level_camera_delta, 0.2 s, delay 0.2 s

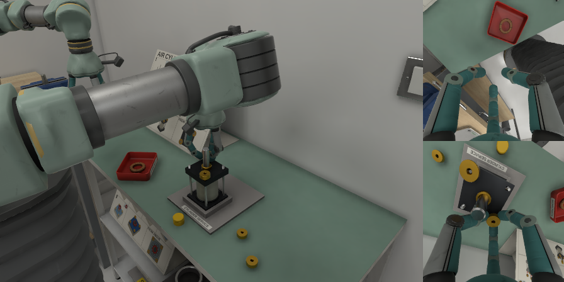R -22 433 680, 0 100 0, -58 0 82, 20, tips 0 -18 145, 15 9 146, -16 9 146. L -347 347 824, 0 100 -1, 70 0 -71, 34, tips 0 25 146, 21 -13 147, -22 -13 147. Base. Camera 566, -1 50 86, 100 3 0

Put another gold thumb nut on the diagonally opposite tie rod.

R501488500500500500504t500497500i502501500m498501500 L500500500500500500500t500500501i500500500m500500500 B500500500
